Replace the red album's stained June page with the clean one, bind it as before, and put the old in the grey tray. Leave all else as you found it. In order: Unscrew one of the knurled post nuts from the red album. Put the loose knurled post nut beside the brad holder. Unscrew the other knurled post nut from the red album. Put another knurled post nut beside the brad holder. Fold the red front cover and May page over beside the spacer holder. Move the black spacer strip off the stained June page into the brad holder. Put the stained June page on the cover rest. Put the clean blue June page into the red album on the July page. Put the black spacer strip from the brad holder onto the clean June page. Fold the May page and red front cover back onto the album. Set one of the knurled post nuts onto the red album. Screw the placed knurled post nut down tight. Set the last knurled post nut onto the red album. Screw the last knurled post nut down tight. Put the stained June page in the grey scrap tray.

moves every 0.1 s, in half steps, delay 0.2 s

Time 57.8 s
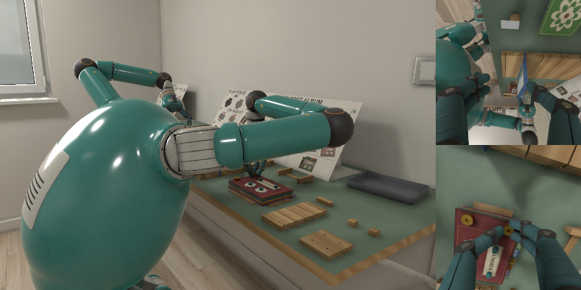C514 R531586500500600500557500582007t500485645i512509646m488509646e569535437 L463559554534577446585500553061t500540646i512461647m488461647e373503563

R503500500501390498500e500508500
R502500501500398497500
R502502501498438499500
R501502498500478500500
hold
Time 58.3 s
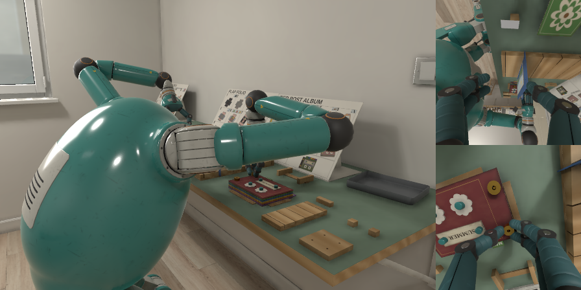C514 R531586500500600500465500594007t500485645i512510646m488510646e569538437 L463559554534577446585500553061t500540646i512461647m488461647e373503563

hold
R502498501
R502496501
R500492500
R500490500
R500492500t500508497i500493497m500494498
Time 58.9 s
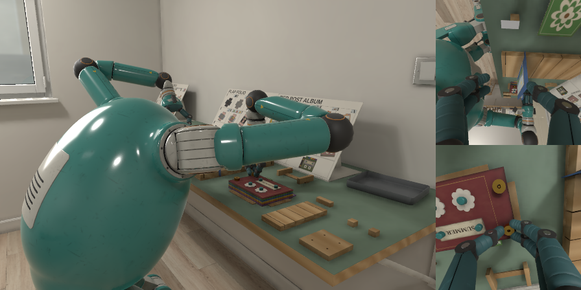C514 R531585500500600500461500592007t500485645i512510646m488510646e569539437 L463559554534577446585500553061t500540646i512461647m488461647e373503563

Rt500506498i500495498m500495499
Rm500495498
hold
hold
R500488500500514500500
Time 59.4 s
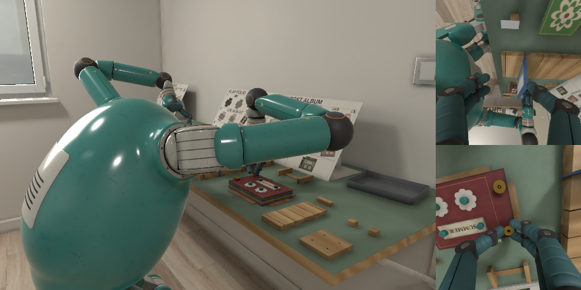C514 R531584500500600500462500592008t500485645i512510646m488511647e569538437 L463559554534577446585500553061t500540646i512461647m488461647e373503563

R502478497500532500500
R512470484499560502500
R523468467499588502500e503468457 Le501500498
R536476449499600502500e504470432
R546488437499602502500t500508497i500493497m500494498e504480412
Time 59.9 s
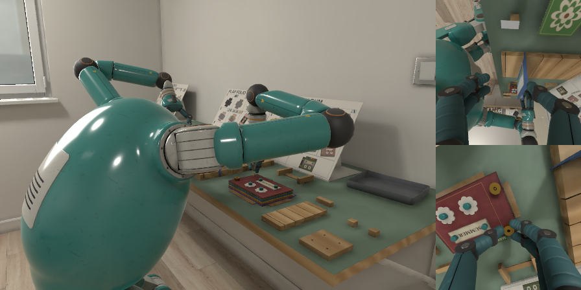C514 R532580499500600500486500599008t500485645i512510646m488510647e569535435 L463559554534577446585500553061t500540646i512461647m488461647e373503563

R549496429500604500500t500509496m500493497e499486402
R549498429500604500500t500510496i500492497m500492497e492484401
R550498430499602502500e486486406
R550496430499602502500t500509496e479484409
R550498430499604502500
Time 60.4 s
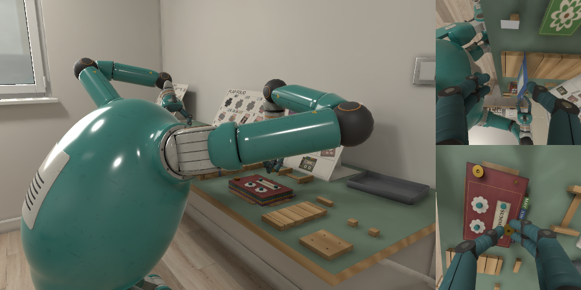C514 R543576482500600500574500567007t500485645i512510646m488510647e569529412 L463559554534577446585500553061t500540646i512461647m488461647e373503563

R550498430500602500500
R550498430500602500500
R550498430499602502500
R550498430499602502500
R550498430500602500500
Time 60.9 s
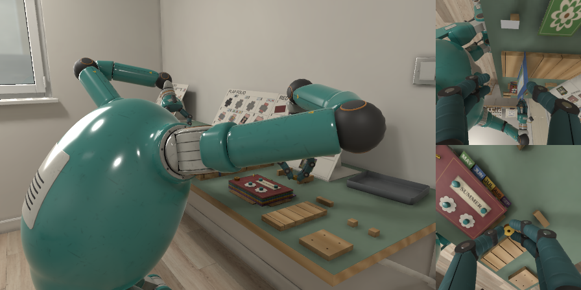C514 R557576462500600500597500476007t500485645i512510646m488510647e561526388 L463559554534577446585500553061t500540646i512461647m488461647e373503563

R550498430500604500500
R549498432500604500500
R550498430500602500500
R548500431500600500500
R542508441500594500500
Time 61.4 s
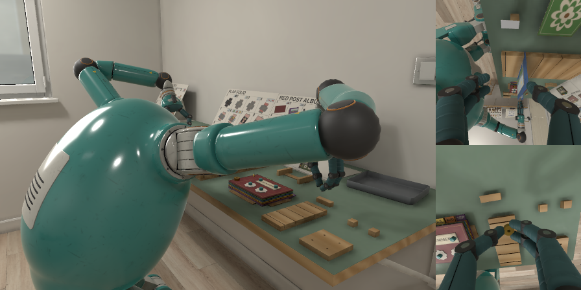C514 R571575443500600500534500406007t500485645i512510646m488510647e550524371 L463559554534577446585500553061t500540646i512461647m488461647e373503563

R535518454500584500500
R521522473500550500500
R507520490500516500500t500507498i500493497m500494498
R500514500500502500500t500505498i500494497m500495498
hold
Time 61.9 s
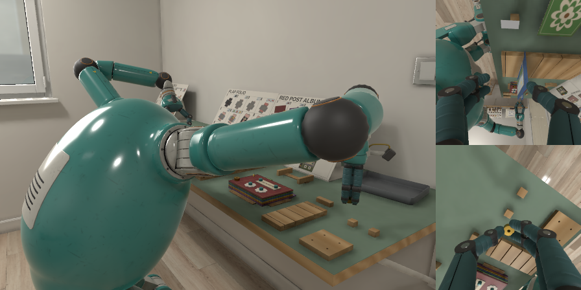C514 R581578429500600500458500409007t500485645i512510646m488510647e542523364 L463559554534577446585500553061t500540646i512461647m488461647e373503563

Rt500506498i500495498
R500500500
hold
hold
R503504500
